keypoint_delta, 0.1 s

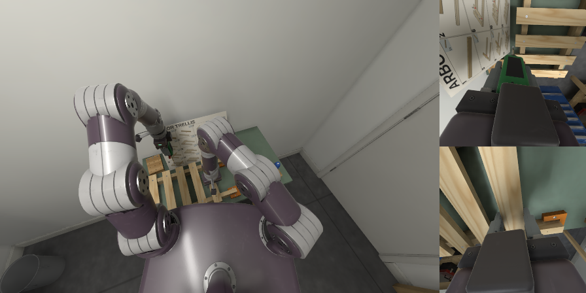R -41 841 311, 0 100 0, 94 0 34, 44. L -266 647 422, 0 100 1, 18 1 -98, 46. Base. Camera 902, 0 83 56, 100 0 0

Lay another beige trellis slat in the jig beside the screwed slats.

R500500500510499503491499496 L552496502499500508504500489 B500500500
